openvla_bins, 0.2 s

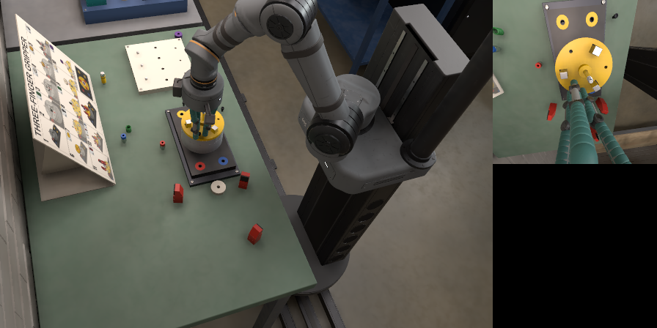R -128 -89 1287, -13 55 82, 55 -65 52, 17. Base. Camera 1138, 12 -56 -82

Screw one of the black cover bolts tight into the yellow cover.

128 128 128 140 77 53 33 128 128 128
